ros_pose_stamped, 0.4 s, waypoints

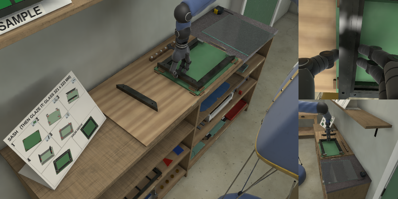R 678 -275 68, 0 0 -100, -18 -98 0, 32, tips 0 -27 176, 15 28 178, -15 28 177. Base. Camera 163 823 1124, 37 -58 -73, -84 -54 0
pose: {position: {x: 0.6777, y: -0.2754, z: 0.0679}, orientation: {x: 0.996, y: -0.088, z: -0.001, w: 0.001}}
gripper: {position: 0.0324}
thumb: {thumb_x: 0.0000, thumb_y: -0.0270, thumb_z: 0.1760}
index: {index_x: 0.0152, index_y: 0.0278, index_z: 0.1777}
middle: {middle_x: -0.0152, middle_y: 0.0279, middle_z: 0.1774}
base: {forward: 0.0000, left: 0.0000, turn_left: 0.000}

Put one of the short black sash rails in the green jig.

pose: {position: {x: 0.6774, y: -0.2770, z: 0.0634}, orientation: {x: 0.996, y: -0.089, z: 0.000, w: 0.001}}
gripper: {position: 0.0178}
thumb: {thumb_x: 0.0000, thumb_y: -0.0041, thumb_z: 0.1675}
index: {index_x: 0.0152, index_y: 0.0088, index_z: 0.1717}
middle: {middle_x: -0.0152, middle_y: 0.0101, middle_z: 0.1725}
